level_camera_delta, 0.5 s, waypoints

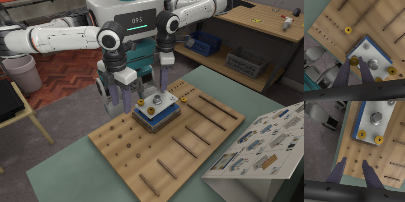R -102 466 462, 0 100 0, 77 0 -63, 50. L 54 482 605, 0 100 0, 8 0 -100, 27. Base. Camera 619, 1 69 72, 100 -1 0

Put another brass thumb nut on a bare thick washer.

R500500500 L500499501499381500495 B500500500
